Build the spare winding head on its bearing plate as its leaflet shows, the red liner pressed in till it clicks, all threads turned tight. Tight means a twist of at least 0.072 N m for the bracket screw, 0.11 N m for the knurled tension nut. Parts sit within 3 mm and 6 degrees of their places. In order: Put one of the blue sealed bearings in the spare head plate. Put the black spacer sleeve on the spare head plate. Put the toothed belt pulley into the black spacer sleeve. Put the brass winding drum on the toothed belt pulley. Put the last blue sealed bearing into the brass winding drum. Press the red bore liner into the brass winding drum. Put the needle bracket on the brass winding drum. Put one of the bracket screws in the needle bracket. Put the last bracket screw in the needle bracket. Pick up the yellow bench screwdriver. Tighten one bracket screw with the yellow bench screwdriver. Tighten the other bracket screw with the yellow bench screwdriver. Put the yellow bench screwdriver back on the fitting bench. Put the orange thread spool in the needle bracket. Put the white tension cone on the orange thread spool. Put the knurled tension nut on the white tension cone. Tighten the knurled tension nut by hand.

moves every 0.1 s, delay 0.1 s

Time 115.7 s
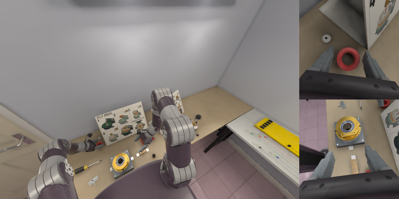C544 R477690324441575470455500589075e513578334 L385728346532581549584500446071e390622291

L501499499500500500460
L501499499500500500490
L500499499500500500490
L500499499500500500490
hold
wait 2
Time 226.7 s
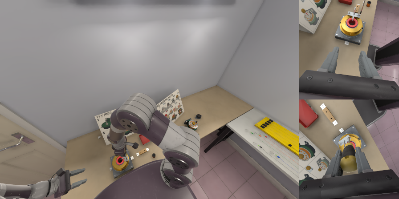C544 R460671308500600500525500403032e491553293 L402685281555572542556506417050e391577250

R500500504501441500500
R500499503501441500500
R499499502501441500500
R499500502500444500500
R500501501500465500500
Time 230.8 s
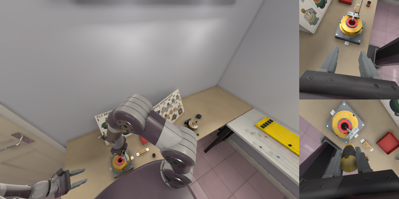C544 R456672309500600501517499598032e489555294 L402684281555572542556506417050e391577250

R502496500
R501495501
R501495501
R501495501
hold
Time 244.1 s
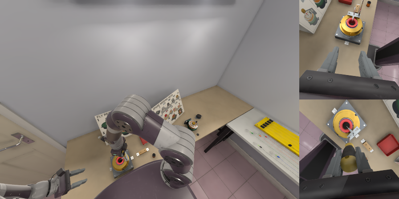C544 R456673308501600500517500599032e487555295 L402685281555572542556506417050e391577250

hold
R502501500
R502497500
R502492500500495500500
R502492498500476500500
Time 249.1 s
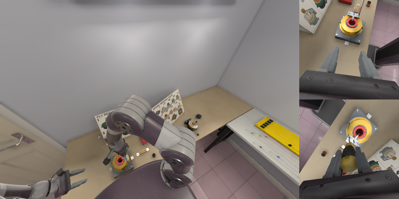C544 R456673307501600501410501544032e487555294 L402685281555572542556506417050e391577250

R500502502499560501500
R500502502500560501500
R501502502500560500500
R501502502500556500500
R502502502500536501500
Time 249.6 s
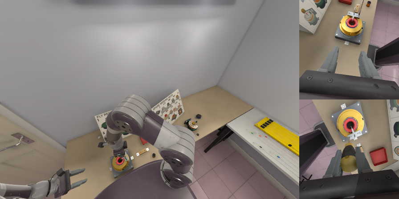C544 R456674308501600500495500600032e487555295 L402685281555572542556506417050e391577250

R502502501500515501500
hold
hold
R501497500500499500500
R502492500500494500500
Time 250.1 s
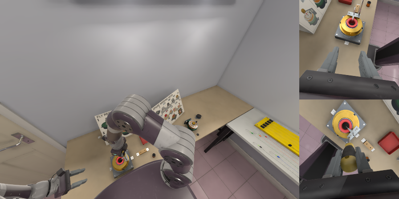C544 R456673308500600500517500598032e487555295 L402684281555572542556506417050e390577250

R502492499500476500500
R502496497500456500500
R502499497500445500500
R502500497500442500500
R503500497500441500500
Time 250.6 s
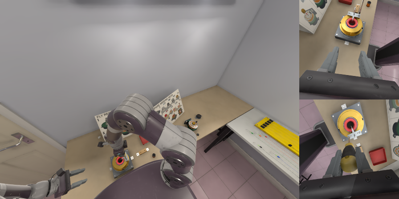C544 R456671308500600500454500589032e489554294 L402684281555572542556506417050e391577250

R504499498501441500500
R504499499501441500500
R504499499500441500500
R504499499500441499500
R504499500501441500500
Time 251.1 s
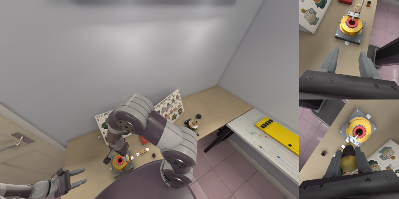C544 R457672307500600500400500502032e489553293 L402684281555572542556506417050e391577250

R504500501501440500500
R504500501500441500500
R503500502500441499500
R503499502501441500500
R502499502501441500500
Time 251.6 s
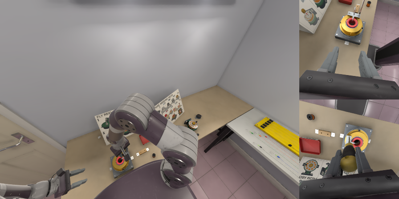C544 R458672308501600500451500413032e490553294 L402684281555572542556506417050e391577250

R502499502501441500500
R501500503501441500500
R500500503501441500500
R500499502501440500500
R500499502501441500500
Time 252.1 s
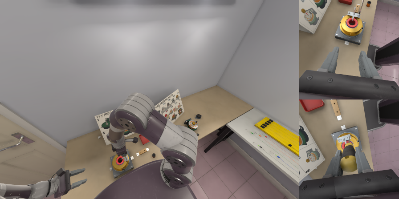C544 R458672309501600500554500416032e489554294 L402684281555572542556506417050e391577250

R499499501500441500500
R499499501500445500500
R500501500501465500500
R501503500501487500500
R502503499500497500500
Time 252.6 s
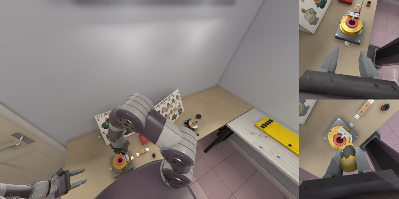C544 R458673310500600501599500485032e489554295 L402685281555572542556506417050e391577250

R501503499
R502503500
R502502500500504500500
R503502499500524500500
R504502499500546500500
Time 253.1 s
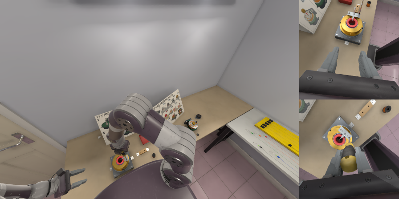C544 R457674310500600500598500480032e488555295 L402685281555572542556506417050e390577250

R504502499500557500500
R504502498499560500500
R503502498499560500500
R503502497499560500500
R502502497500560500500
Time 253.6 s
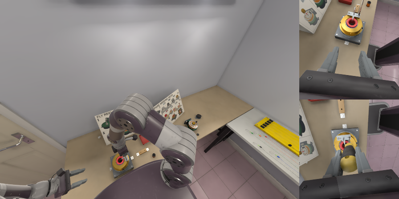C544 R458674309500600500534500406032e488555295 L402685281555572542556506417050e390577250

R502502497500560500500
R501502498499560500500
R501502498499560501500
R500502498499560501500
R499502498499560500500
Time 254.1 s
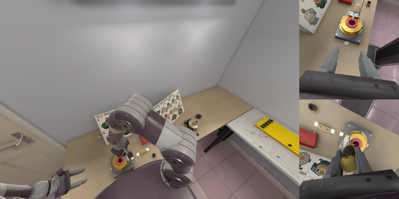C544 R458674307500600500434500425032e488555294 L402684281555572542556506417050e391577250

R499502499499561500500
R499502499500560501500
R499502500500560501500
R499502500500560501500
R499502501499560501500
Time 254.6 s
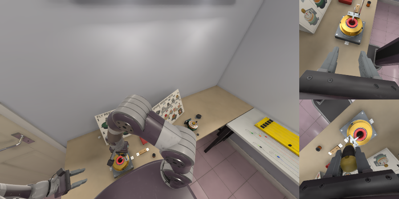C544 R457674307501600500403501524032e487555294 L402684281555572542556506417050e391577250

R500502502499560501500
R500503502500560501500
R500503502500560500500
R501503502500560500500
R501503503500556500500
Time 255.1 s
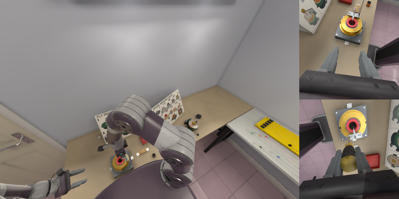C544 R456674308500600500474500597032e487555295 L402685281555572542556506417050e391577250

R502503502500537500500
R502503501500515500500
hold
hold
R502497500
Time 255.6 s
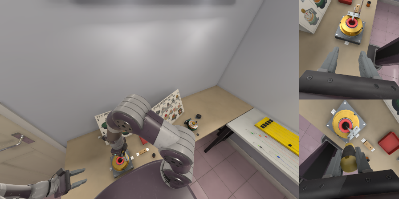C544 R456674309500600500517500599032e487555295 L402684281555572542556506417050e391577250

R502492500500495500500
R501492499500478500500
R502496497500459500500
R502499497501449500500
R502499497501447500500
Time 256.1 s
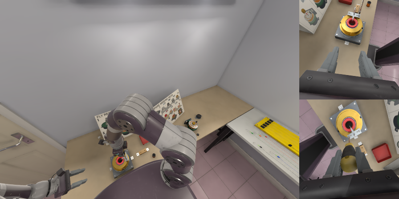C544 R456672308500600500468500595032e489554294 L402684281555572542556506417050e391577250

R503499497500446500500
R503499498500446500500
R504500499500446500500
R504500499500446499500
R504499499500445499500
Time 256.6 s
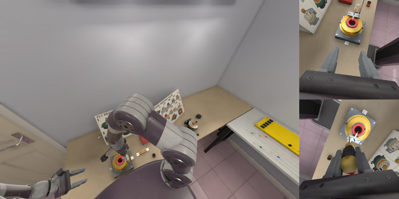C544 R457672307500600500403500526032e489554293 L402684281555572542556506417050e391577250

R503499499500445500500
R504500500500446500500
R504500501501446500500
R503499501501446500500
R503499501501446500500
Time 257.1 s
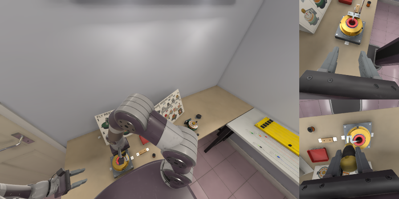C544 R458672307500600500426500433032e489554293 L402684281555572542556506417050e391577250

R503499502500445500500
R502500502500449500500
R502501501501468500500
R502502500
R501503500500498500500
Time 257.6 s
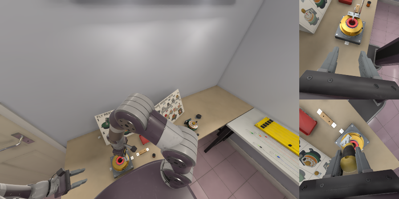C544 R459673308500600501485501401032e489554294 L402685281555572542556506417050e391577250

R501504500
R502503500
R502502499500503500500
R502501499500520500500
R501501498500538500500
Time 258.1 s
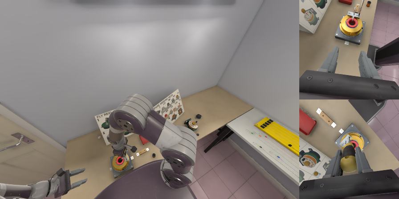C544 R458674308500600500475500403032e488555294 L402685281555572542556506417050e391577250

R501501498499548500500
R500501498499551500500
R500501498499551500500
R500501498500550500500
R500501499500550501500
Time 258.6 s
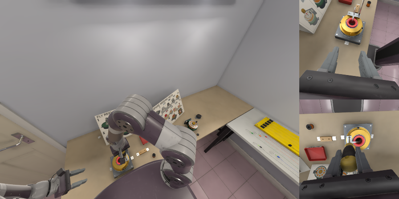C544 R458674307501600500409501458032e488555294 L402685281555572542556506417050e391577250

R500501499500550501500
R499501500499551501500
R499501500499548500500
R500501500500530500500
hold
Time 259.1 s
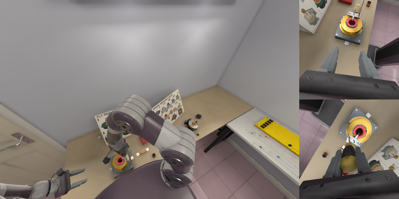C544 R457674307501600500407501536032e487555294 L402685281555572542556506417050e391577250

hold
R502501500500501501500
hold
hold
R501501499500508500500
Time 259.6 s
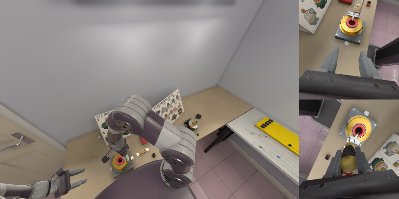C544 R457674307500600500407500538032e487555294 L402684281555572542556506417050e390577250

R500501500500515500500
R501501500500518500500
R501501500500519500500
R501501500500519500500
R501501500500519500500
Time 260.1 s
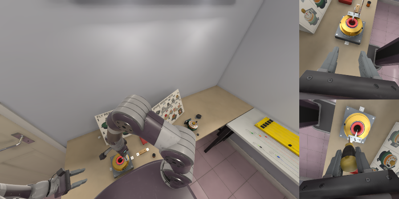C544 R456674307500600500423500564032e487555294 L402684281555572542556506417050e391577250

R501501500500519500500
R501501500500519500500
R501501501500519500500
R501501501500519500500
R501501501500519500500
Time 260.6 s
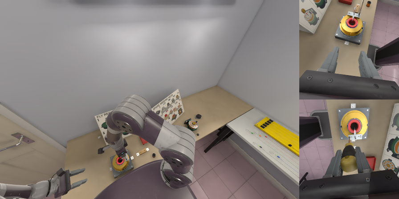C544 R456674308500600500448500586032e487555294 L402684281555572542556506417050e391577250

R502501500500519500500
R502501500500519500500
R502501500500519500500
R501501501500519500500
R501501501500519500500
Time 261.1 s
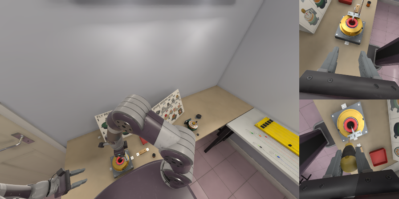C544 R456674308500600500480500598032e487555295 L402684281555572542556506417050e391577250

R502501501500519500500
R502501500500519500500
R502501500500520500500
R502501500500518500500
R502501500500511500500
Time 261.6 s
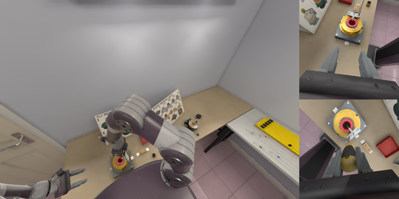C544 R456674308500600500514500599032e487555295 L402684281555572542556506417050e391577250

hold
hold
R502496500
R502491500500496500500
R501492499500478500500
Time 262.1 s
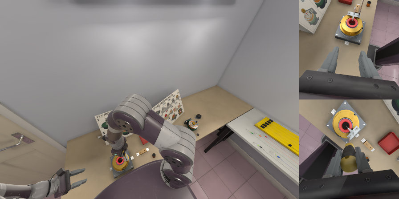C544 R456672308500600500515500599032e489554294 L402685281555572542556506417050e391577250

R501497497501459500500
R502499497501449499500
R502499497500447499500
R503500498500446500500
R504500498500445500500
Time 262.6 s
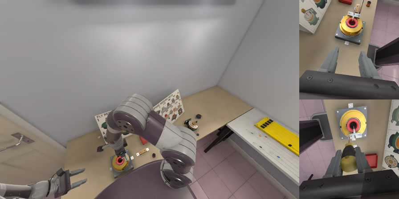C544 R456672307500600500434500575032e489554293 L402685281555572542556506417050e391577250

R504499498500446500500
R503499498500446500500
R504500499500446500500
R504500500500446500500
R503499500500446500500
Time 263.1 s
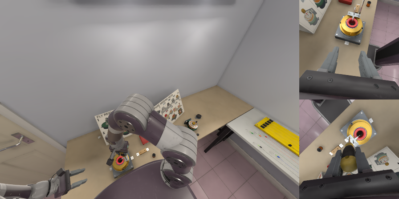C544 R458672307500600500401500485032e489554294 L402684281555572542556506417050e391577250

R503499501501446500500
R504499501501446500500
R504499502501445500500
R503500502501446500500
R502500502501450499500
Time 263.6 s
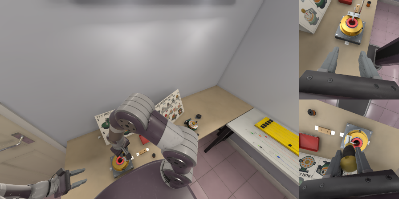C544 R459672308500600500458500409032e490553294 L402684281555572542556506417050e391577250

R502501501500468499500
R501502500500487500500
R501503500
R501503500
R502503500
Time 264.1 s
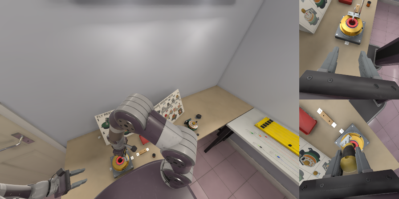C544 R459673308500600500486500401032e489554294 L402685281555572542556506417050e391577250

hold
R502501499
hold
hold
hold
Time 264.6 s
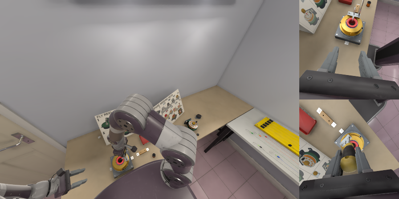C544 R459674308500600500486500401032e489555295 L402685281555572542556506417050e391577250

R502501500500507500500
R502501499500515500500
R502501499500519500500
R502501499500519500500
R501501499500519500500
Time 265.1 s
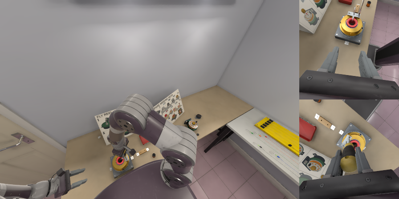C544 R459674308500600500463500407032e489555294 L402685281555572542556506417050e391577250

R501501499500519499500
R501501499499519500500
R502501499499519500500
R502501499500520500500
R501501499500520500500
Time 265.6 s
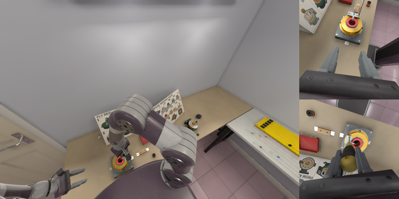C544 R458674307500600500434500425032e488555294 L402684281555572542556506417050e391577250

R501501499500519500500
R501501499500519500500
R501501500500519500500
R501501500499519500500
R501501500500519500500
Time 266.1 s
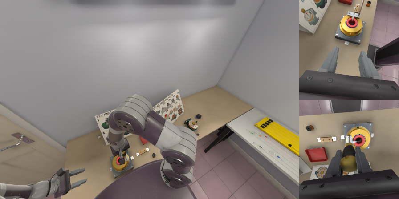C544 R458674307500600500412500452032e488555294 L402684281555572542556506417050e391577250

R501501499500519500500
R501501499500520500500
R501501500500520500500
R501501500500519500500
R501501500500519500500
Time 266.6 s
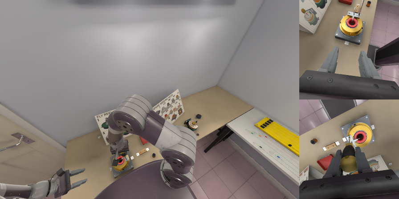C544 R457674307500600500401500485032e488555294 L402684281555572542556506417050e391577250

R501501500500519500500
R501501500500519500500
R501501500500519500500
R501501500500519500500
R501501500500519500500
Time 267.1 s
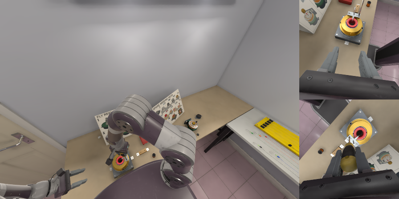C544 R457674307500600500402500519032e488555294 L402684281555572542556506417050e391577250

R501501500500519500500
R501501500500520500500
R501501500501520500500
R501501500501519500500
R501501500500519500500
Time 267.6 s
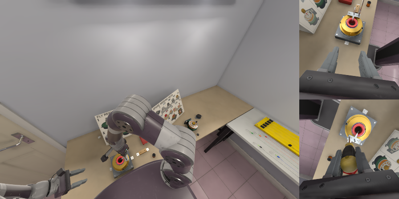C544 R457674307500600500414500551032e487555294 L402684281555572542556506417050e391577250

R501501501500519500500
R501501501500519500500
R501501500500519500500
R502501500500519500500
R502501500500519500500
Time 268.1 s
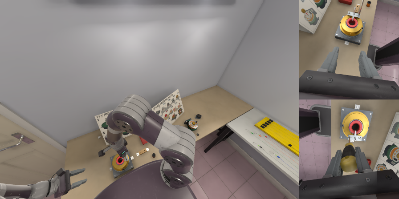C544 R456674308500600500436500577032e487555294 L402685281555572542556506417050e391577250

R501501501500520500500
R501501501500520500500
R502501501500519500500
R501499500500494500500
R501499499
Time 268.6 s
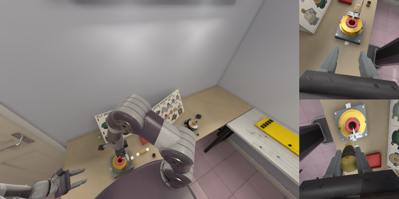C544 R456674308500600500453500588032e487555295 L402684281555572542556506417050e391577250

hold
hold
hold
R502500500500506500500
R502501500500511500500
R502501500500514500500
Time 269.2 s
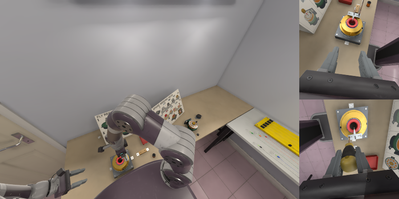C544 R456674308500600500453500588032e487555295 L402684281555572542556506417050e391577250

R502501500500515500500
R502501500500515500500
R501499500500498500500
hold
hold
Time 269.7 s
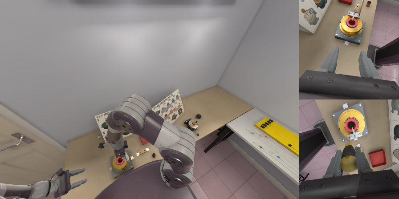C544 R456674308500600499463501593032e487555295 L402685281555572542556506417050e391577250

hold
hold
R502489500 L508498502
R501479500 L515497505500501499497
R499472498500500502500 L524495507499502499500
R494471495497498505500 L528494508499502498500
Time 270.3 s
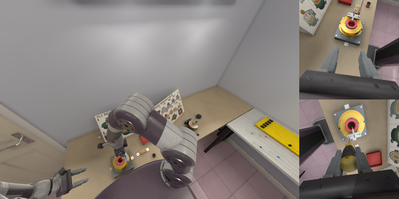C544 R456668308499600500463500593032e492551293 L406684282556572542555505417047e393576252

R477479485492494515500 L524495507
R460493477487491524500 L517497505500501499500
R455514477486490529500 L509498502
R460530482487491529500
R467538486489493528500 L501499500
